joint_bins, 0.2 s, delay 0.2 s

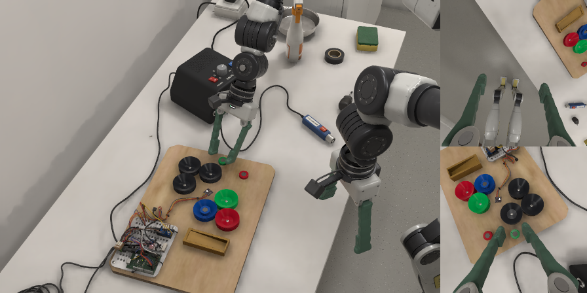R joints -47 123 35 102 -17 -6 98, 606 -411 49, 42 24 -87, 50 -87 0, 40. L joints 147 1 -114 98 -63 23 -173, 512 10 240, 0 0 -100, 0 -100 0, 124. Torso joints 409. Camera 963 550 1169, -23 -64 -73, -93 37 -3

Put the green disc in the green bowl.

125 129 128 126 131 128 128 82 128 128 128 128 128 128 128 255 128
